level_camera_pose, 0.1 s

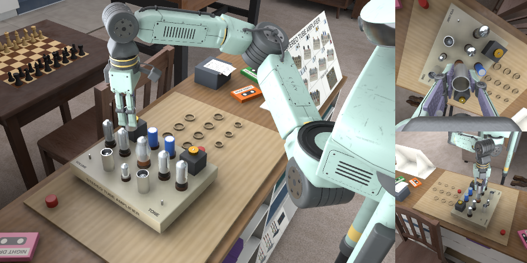R -154 554 754, 0 100 1, 12 -1 99, 29. Base. Camera 785, 2 62 78, 100 -4 0
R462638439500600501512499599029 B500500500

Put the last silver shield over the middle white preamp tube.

R459641426500600500512500599020
